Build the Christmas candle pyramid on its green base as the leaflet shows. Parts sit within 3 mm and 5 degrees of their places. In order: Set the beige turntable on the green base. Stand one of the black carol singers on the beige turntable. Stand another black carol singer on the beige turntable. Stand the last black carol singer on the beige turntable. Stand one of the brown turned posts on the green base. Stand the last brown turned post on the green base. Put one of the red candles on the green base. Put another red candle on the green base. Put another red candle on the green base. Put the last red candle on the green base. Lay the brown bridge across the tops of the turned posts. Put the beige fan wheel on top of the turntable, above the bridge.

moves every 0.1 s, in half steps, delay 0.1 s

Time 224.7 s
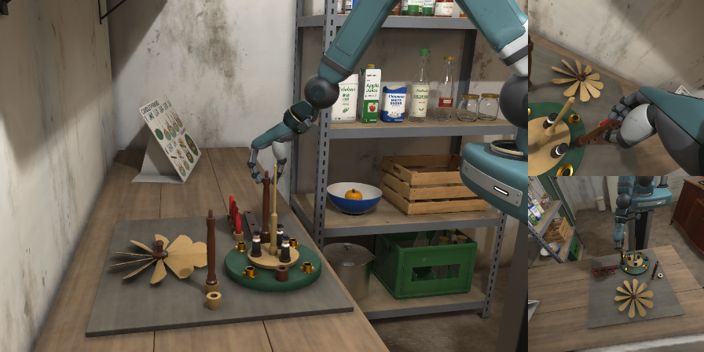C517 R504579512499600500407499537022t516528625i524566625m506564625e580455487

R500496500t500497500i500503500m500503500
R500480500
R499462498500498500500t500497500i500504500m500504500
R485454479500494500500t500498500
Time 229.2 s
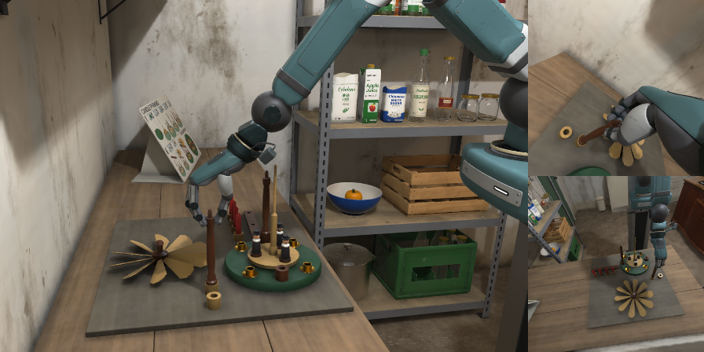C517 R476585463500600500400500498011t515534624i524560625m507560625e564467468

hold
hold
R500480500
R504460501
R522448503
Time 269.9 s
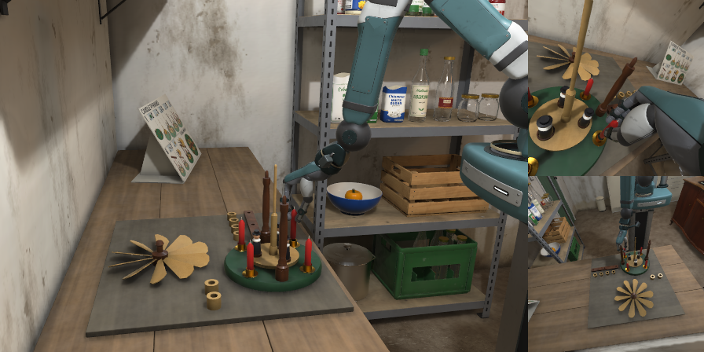C517 R520601509489598482424503565008t515534624i524555626m506559625e571464493

R500514500
R500508500
R500504500
hold
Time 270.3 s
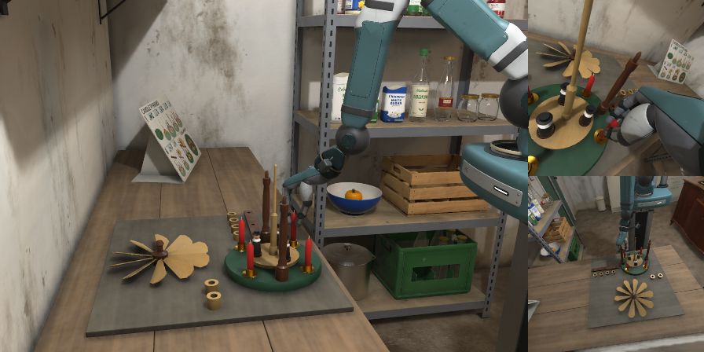C517 R520604509489598482424503565008t515534624i524555626m506558625e569466494

hold
Rt501505499i500498499m500498500
R500502500t502509498i499496499m500496499
R500510500t502512496i499494498m499494498
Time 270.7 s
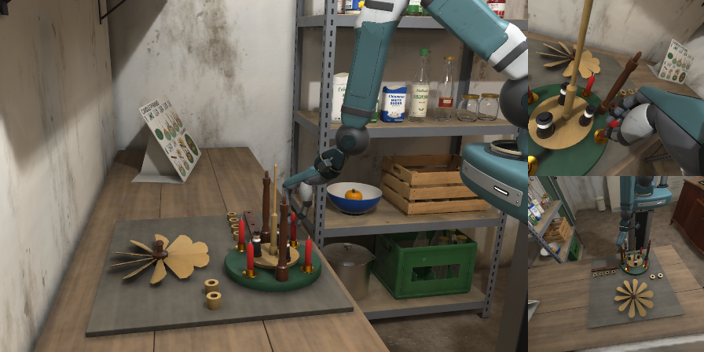C517 R520604509489598482424503565007t515535624i524555626m507558625e569466494

R499520502t502512496
R499524502t501513495i498492497m499493497
R499520502t501513496i498492497
R500514500m500493497
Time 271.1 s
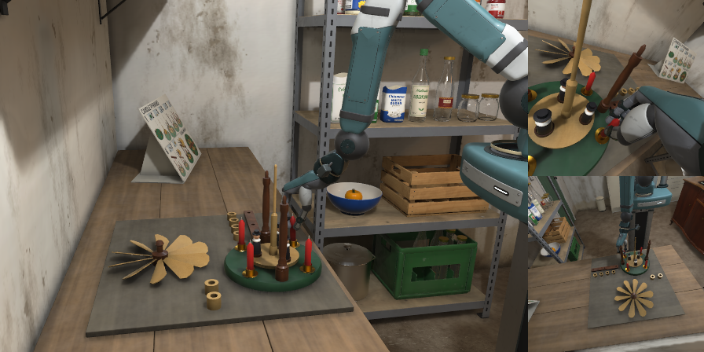C517 R520607509489598482424503565004t516537624i524554625m506557625e567469495

hold
Ri498494498
hold
Rt499516494i498494498m500492497
Rt499518493i498492497m500491496
R500510500500500500500t499519493
R501514498502498501500
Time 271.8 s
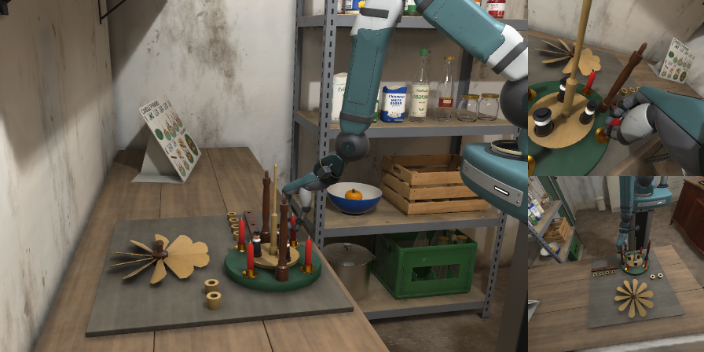C517 R520607509489598482424503565003t517537624i524553625m506557625e567469495

R501516496504496501500
R501516498
hold
hold
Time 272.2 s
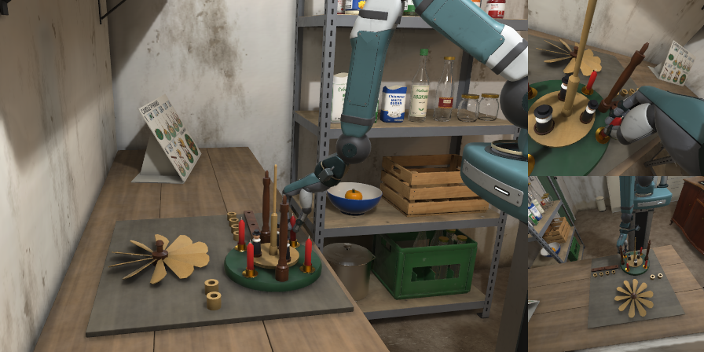C517 R520608509487598484423501564002t518538624i525552625m506557625e566470495

Rt498521492i497492497m500489496
Rt498523490i497491496m500488495
R501516498502498501500
R501518498502496501500
R501518498502496499500t500523490i496490495
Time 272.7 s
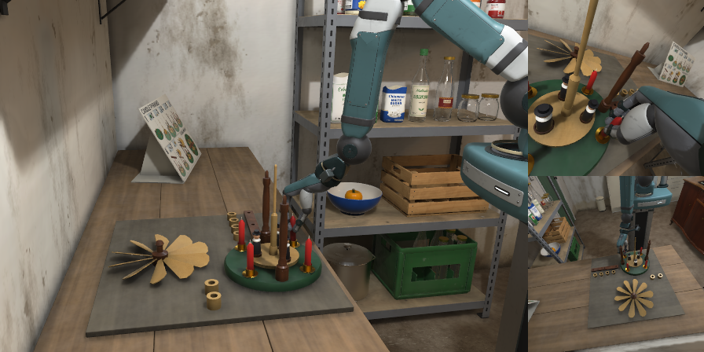C517 R520608509487598485422499563001t518538624i525551625m506558625e566471496

hold
hold
hold
hold
hold
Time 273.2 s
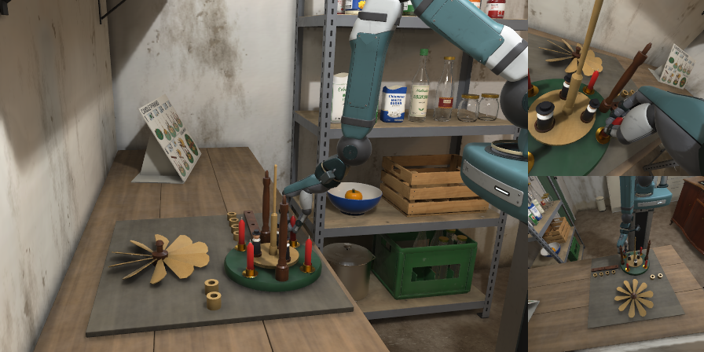C517 R520608509487598486421499562001t518538624i523551624m507558625e565471496

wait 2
R501516498501498498500
hold
R501518498501496498500
R501518498502496499500
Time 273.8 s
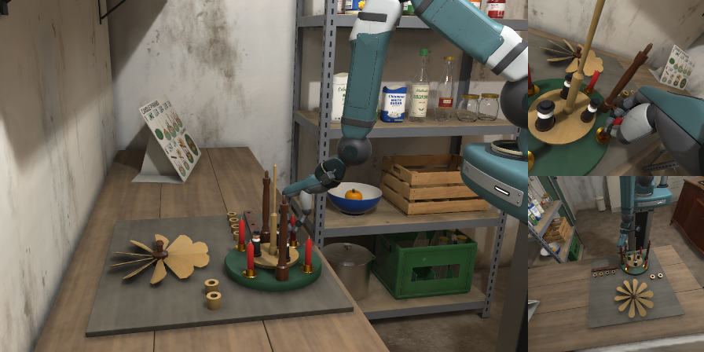C517 R520608509487598486421498561001t518538623i523551624m507558625e565471495

hold
hold
R501510498499500498500
R501502498t500517493i499493497m499491496
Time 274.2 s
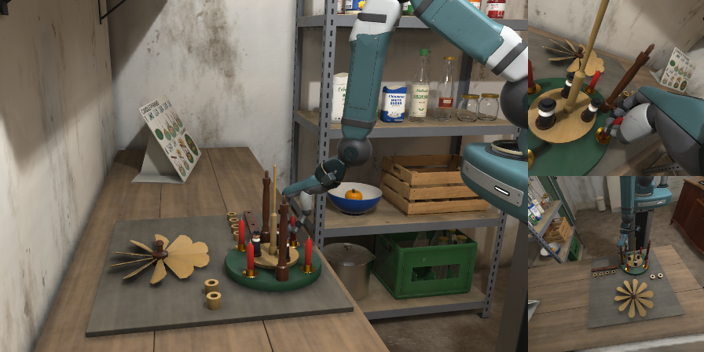C517 R520609509487598487420497560000t519539623i523550624m507557625e565471495

R500502500t500506498i500498499m500497499
Rt500499500i500501500m500501500
Rt500497500i500503500m500503500
Rt500495500i500505500m500504500
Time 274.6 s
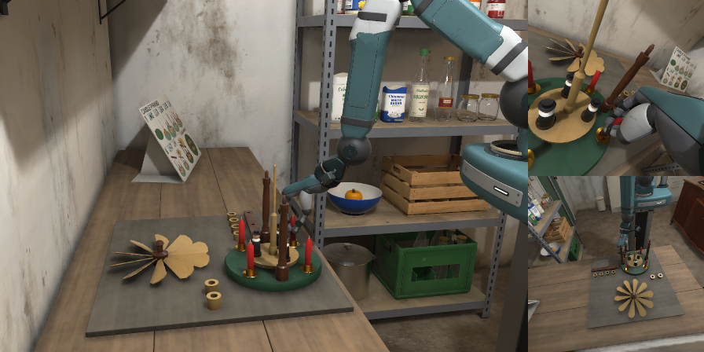C517 R520608509488598487420498560002t519538624i524551624m506559625e566471495

Rt498492501i500513501m500507500
Rt497492501i500514501
Rt497496500i500509501m500502500
Ri500503501
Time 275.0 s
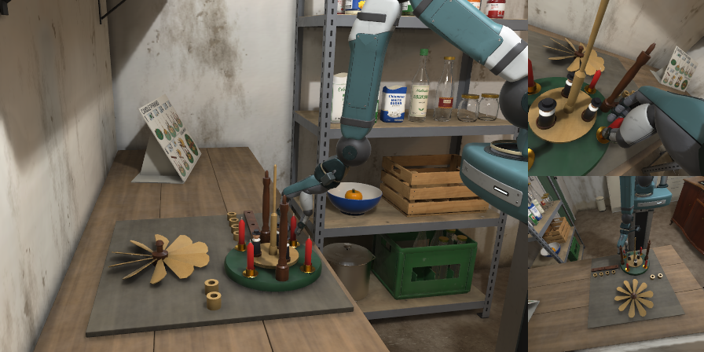C517 R520609509488598487420499560018t517530624i523562625m506565625e565471495

Rt499500500
R500496500t499498500i500501500m500501500
R503480503
R505462506500502500500t500497500i500503500m500503500
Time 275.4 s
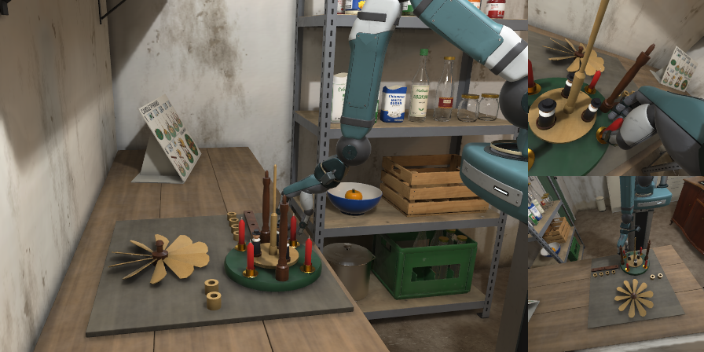C517 R520608509488598487420499560022t515528624i524566625m506565625e565471495

R507450506t500498500i500502500
R505450506500502500500
R505464506
R502478507
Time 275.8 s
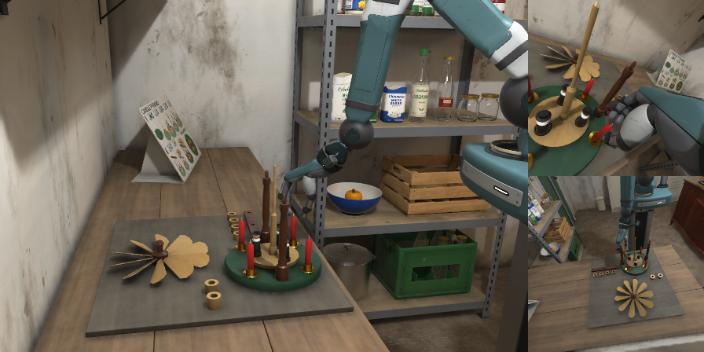C517 R521598510488598487421498561027t515526624i524568625m506568625e572463493

R499490504
R499496502
hold
R500500500
R499500502
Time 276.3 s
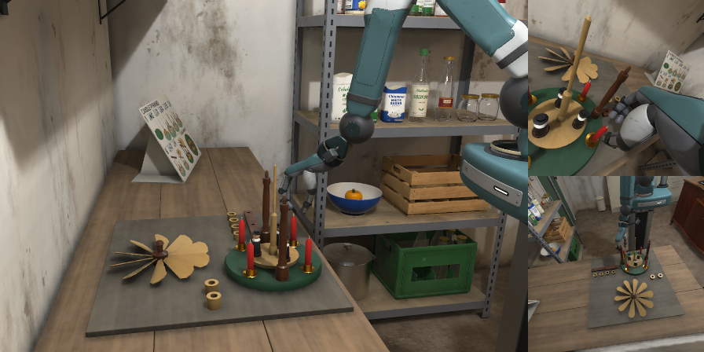C517 R521596511488598487421499561027t515526624i524568625m506568625e575461492

R493494515499504498500
R486488533499506498500
R473494555499506496500
R463504568500506494500
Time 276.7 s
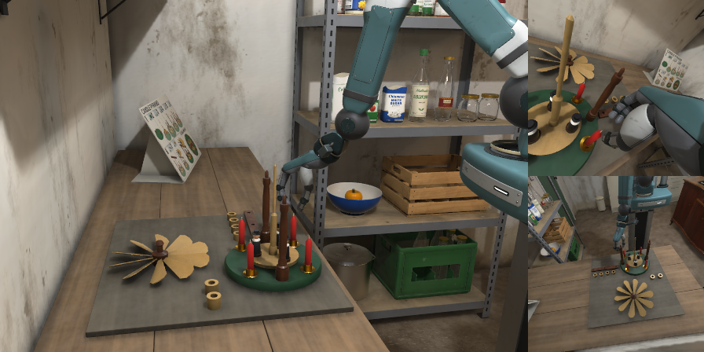C517 R519595515489599487422500563027t515526624i524568625m506568625e576461493

R463512562500506494500
R470510550499504496500
R482508532501502498500
R490504520
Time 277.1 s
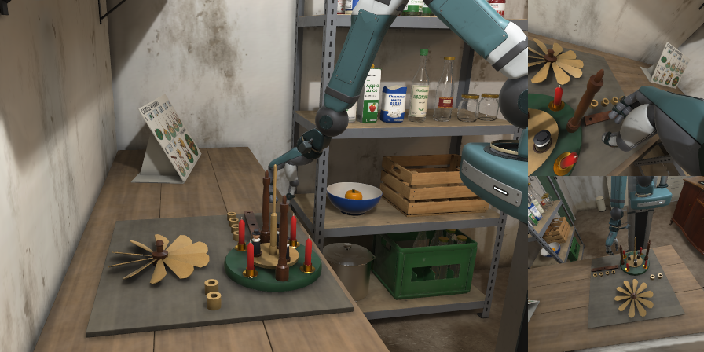C517 R512597526493599487425504566027t515526624i524568625m506568625e573465498

R495504509
hold
R499500502500500500500
hold
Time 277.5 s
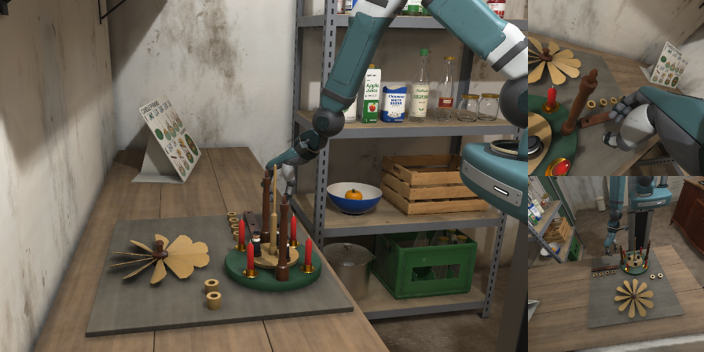C517 R511598528493599487425503566027t515526624i524568625m506568625e572466499

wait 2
Rt500496501i500506501m500496498
Rt500484502i498518502m499484486
Rt500472501i495527501m499477469
Rt500468498i494528498m500481458
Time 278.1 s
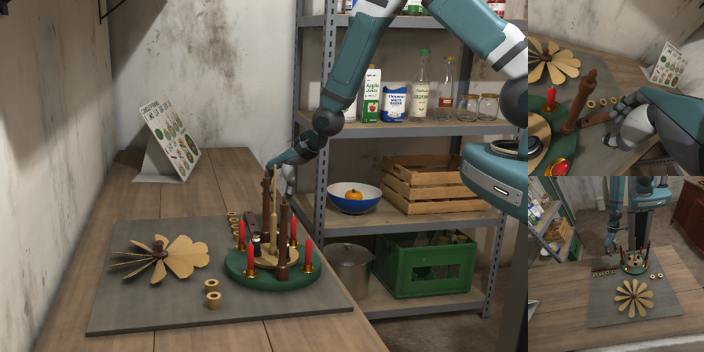C517 R511598528493599487425503566032t515521625i523575627m506562621e572466499

Rt500476497i494521496m501491465
Rm501498483
Rm500499494
Rm500500496
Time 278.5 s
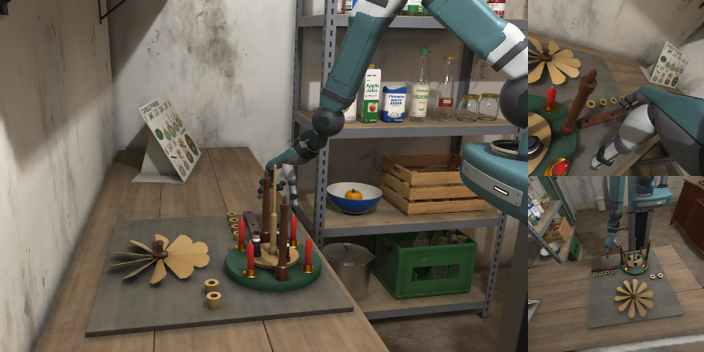C517 R511598528493599487425503566069t515489624i516604624m506543578e572466499

Rt500502501i499499501
R493502510t500511501i499482501
R481508528500502500500t500511501i499482502
R464518552502502499500t500513501i500488501
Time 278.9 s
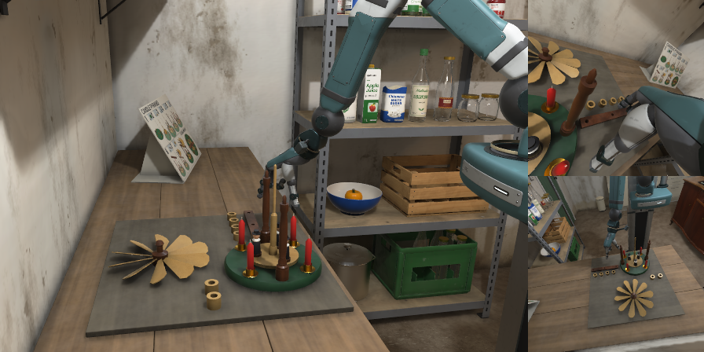C517 R511598529493599487425503566067t515490624i515601625m506543574e572466500

R447528572502502499500i500490500
R435534583502502499500i500490500
R430536587504500499500t500502498
R430538586506500500500t500506499
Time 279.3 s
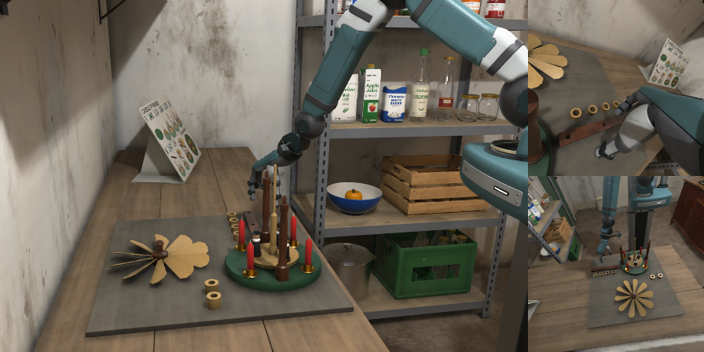C517 R500603542494599488426503567044t515504625i515583626m506543574e567476506

R431538582508498502500t500509500i500496500
R439534569507498504500t500510500
R453528553507498504500t500502500i500495499
R469520534t500510499i501488498m500500498
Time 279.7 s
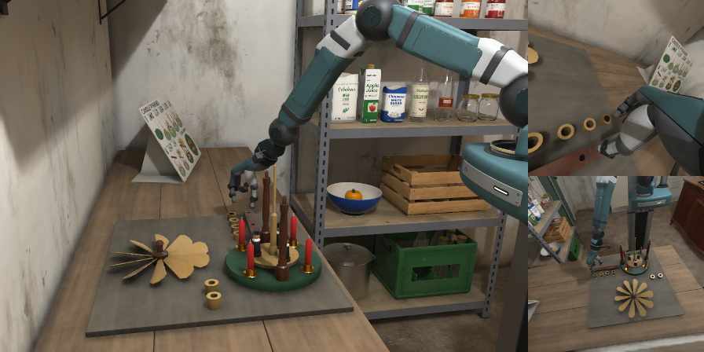C517 R486610558494600492425501566033t515512625i515577626m506543574e561491513

R482514520503500503500t500503500i500501500m500500501
R491510510t500500499i500502501m500500501
Rt500499500i500506501
Rt500501500i500502500
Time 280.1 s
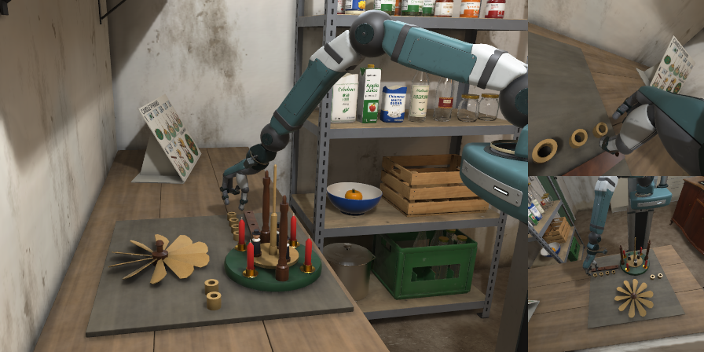C517 R481614563493600495425498566027t515517624i515574625m506543574e559498515

Rt500502500
hold
R500512500
R500530500
R501538498
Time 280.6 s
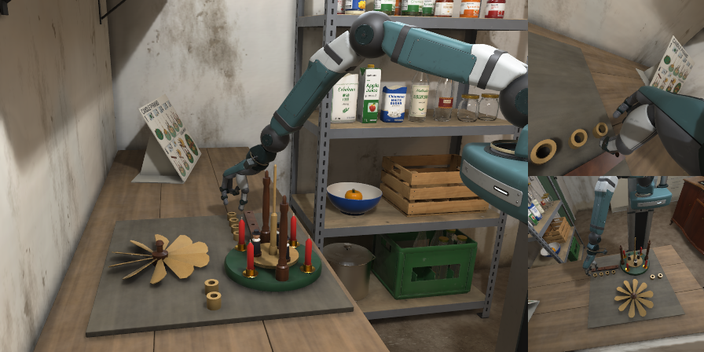C517 R481615563492600495425498566027t515517624i515576625m506543574e559499515

R500532500
R512520502502500501500
R527508508502502501500
R545502511500506500500
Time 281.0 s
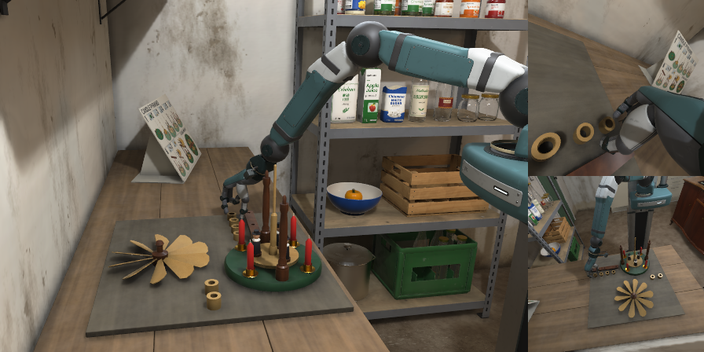C517 R482621563492600495425497566027t515517624i515576625m506543574e558504516

R555500512500508500500
R556498509500508500500
R551500503500506500500
R541500502500504500500
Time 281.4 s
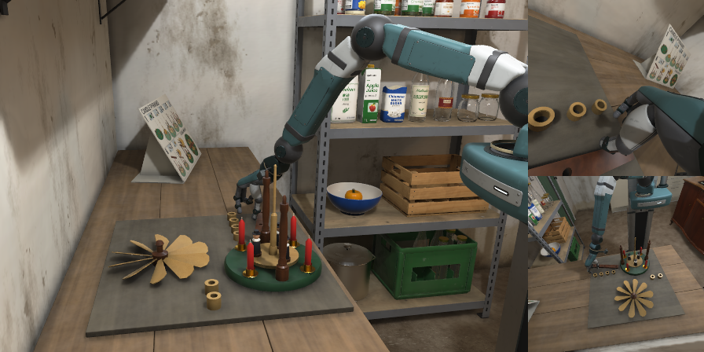C517 R492621565492600496428497570027t515518624i515576625m506543574e561499518

R529500500
R513488500
R501472498501498498500
R499470489505492497500
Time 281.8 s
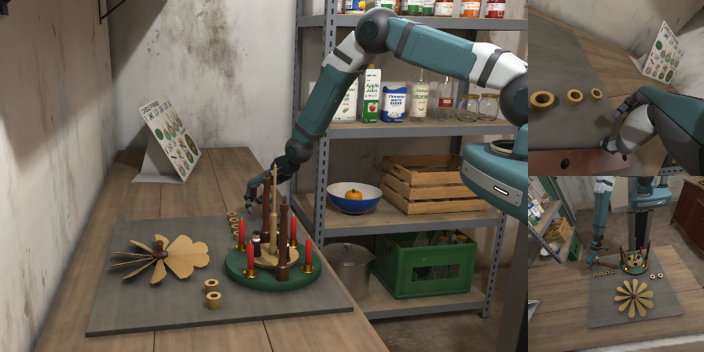C517 R498621565492600496430497571027t515518624i515576625m506543574e563496519

R505482476511482493500
R512498466516474490500
R515500465518470489500
R515502463518470489500
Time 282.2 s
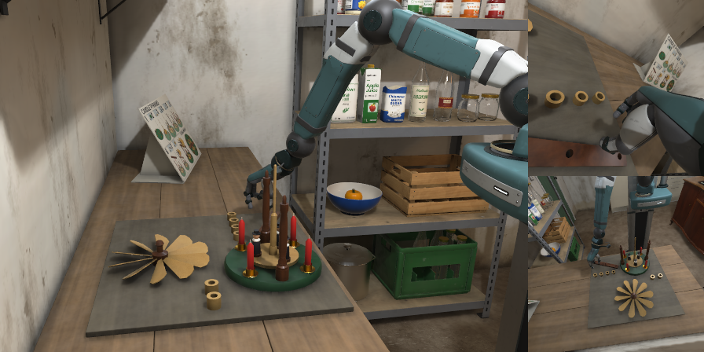C517 R499617562496600502422495562027t515518624i515576625m506543574e564491517

R514500460518470489500
R514502460518470489500
R515502463518470489500
R514502469516474490500
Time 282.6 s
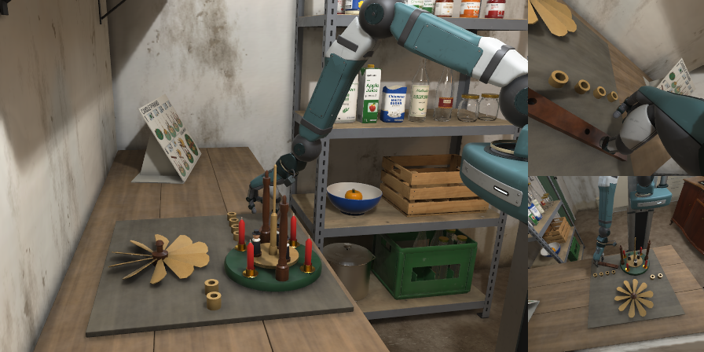C517 R503617554502599515410495543027t515518624i515576625m506543574e563488514

R510502474512480493500
R508502481507486496500
R503500489505492497500
R502500492
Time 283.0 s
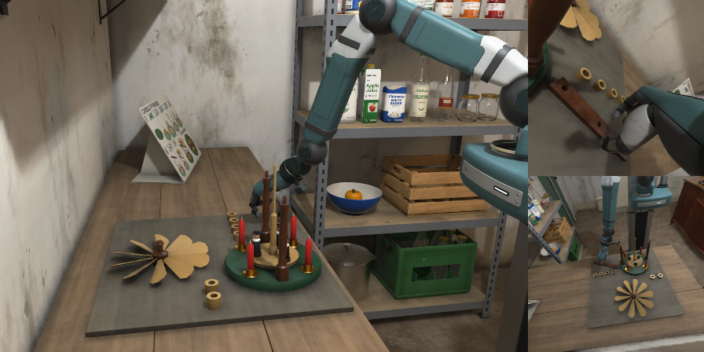C517 R505617550504597525404496528027t515518624i515576625m506543574e563486511

R501500496501498498500
hold
hold
R500502500
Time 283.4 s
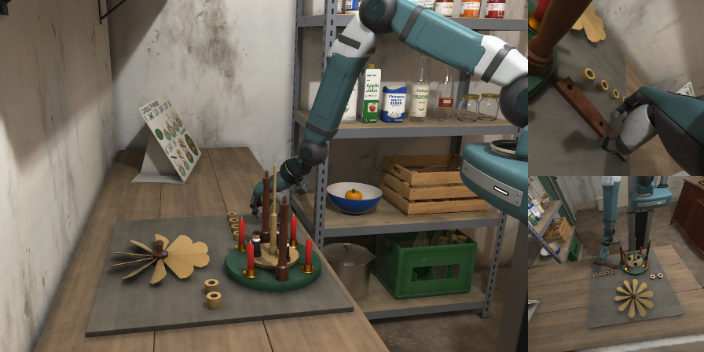C517 R506617549504597526404497526027t515518624i515576625m506543574e563486511

R500512500
R499522502
R501524502
R501518502
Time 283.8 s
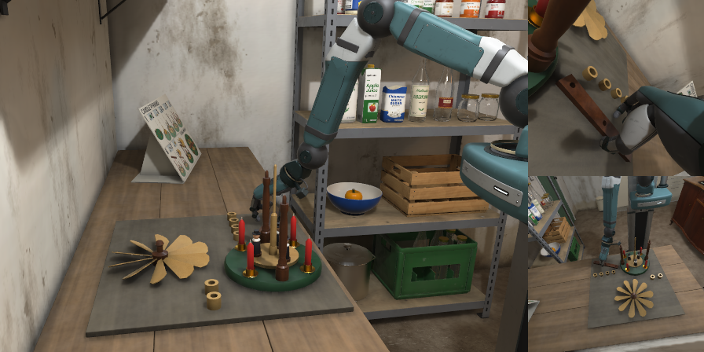C517 R506620549504597526404497526027t515518624i515576625m506543574e562488511

R500510500
hold
R500500500
Rt500505500i500495500
hold
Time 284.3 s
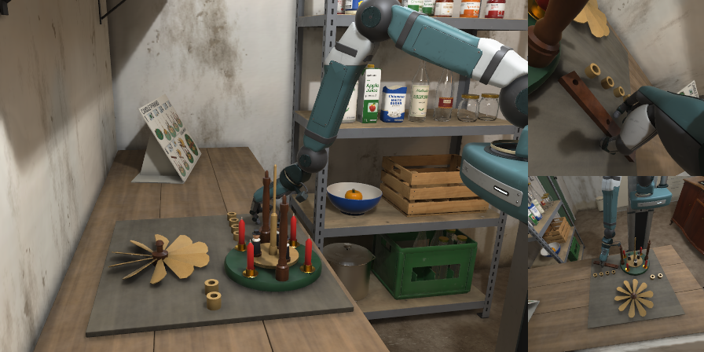C517 R506622549504597526404497526027t515517624i515576625m506543574e561490512

Ri500495500
Rt500504500i499495500
Ri499495500
Rt501504500i500495500
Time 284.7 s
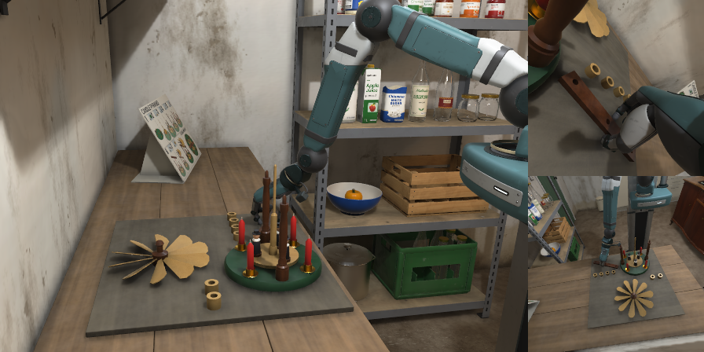C517 R506622549504597526404497526020t515521624i515571626m506543574e561490512

Rt500504500i500494500
Rt500504500i500494500
Rt500504500i500494500
Rt500501500i500498500
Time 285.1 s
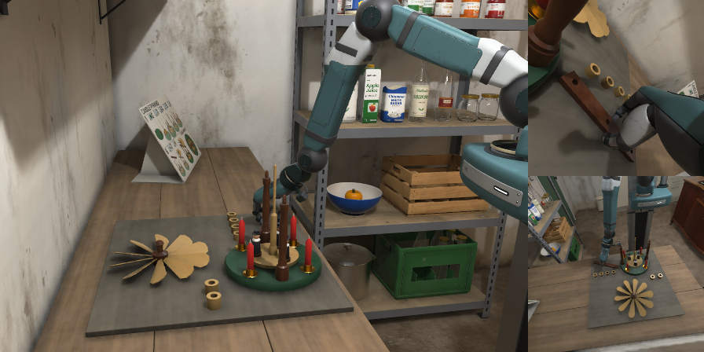C517 R506622549504597526404497526014t515525624i515565626m506543574e561490512

Rt501503499i501495498m500500499
Rm500500497
R500500500t501505499i501494499
R500496500i500496499m500500497
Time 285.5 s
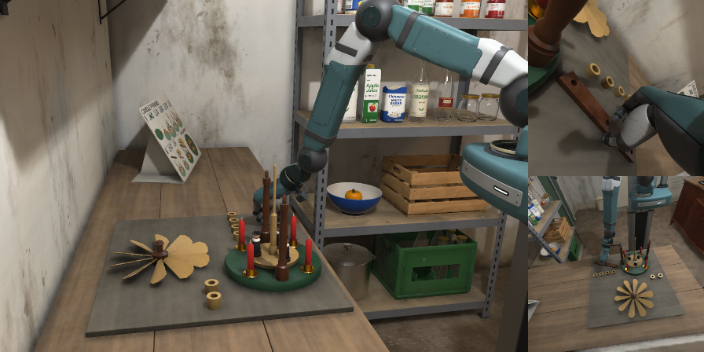C517 R506622549504597526404497526013t515525624i515562625m506543573e561490512

R500486500
R500470500m500500498
R500464500
R500468500
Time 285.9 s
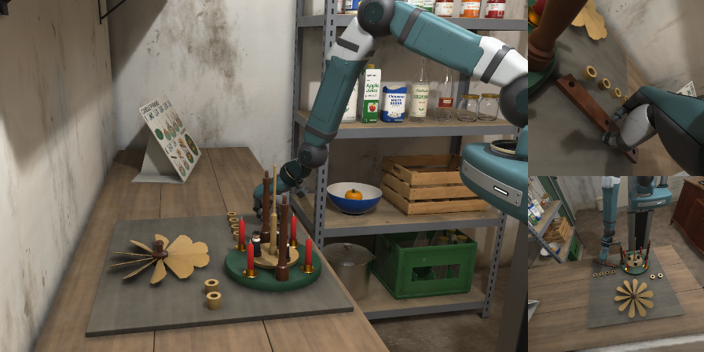C517 R506618549504597526404497526013t515525624i515562625m506544570e562488511

R500480500
hold
hold
hold
